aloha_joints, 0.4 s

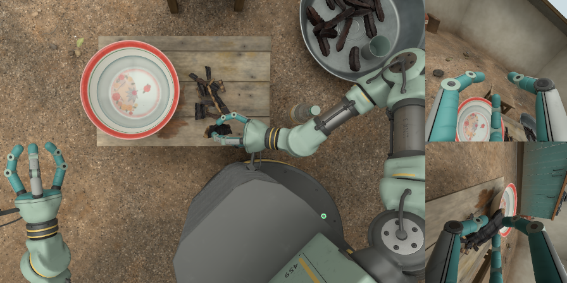R joints 44 59 -105 127 128 49 -66, 387 -143 428, 69 54 -48, 66 -19 73, 32, tips 0 -25 147, 18 10 145, -24 13 147. L joints 38 46 -40 102 -111 13 -44, 639 166 686, 76 -64 3, -30 -32 90, 48, tips 0 32 147, 28 -16 146, -27 -16 146. Torso joints 10. Camera 400 -116 1358, -2 1 -100, -71 -71 1
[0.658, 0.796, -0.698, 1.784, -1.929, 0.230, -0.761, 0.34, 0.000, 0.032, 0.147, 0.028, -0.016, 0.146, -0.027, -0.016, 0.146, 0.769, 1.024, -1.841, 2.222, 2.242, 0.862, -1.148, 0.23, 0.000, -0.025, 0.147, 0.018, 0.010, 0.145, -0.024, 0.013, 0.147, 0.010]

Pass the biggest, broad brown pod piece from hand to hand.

[0.505, 0.512, -0.316, 1.774, -2.496, 0.657, -0.274, 0.34, 0.000, 0.032, 0.147, 0.028, -0.016, 0.146, -0.028, -0.016, 0.146, 0.806, 1.030, -1.846, 2.198, 2.248, 0.760, -1.136, 0.12, 0.000, -0.021, 0.145, 0.018, 0.010, 0.145, -0.018, 0.008, 0.144, 0.009]
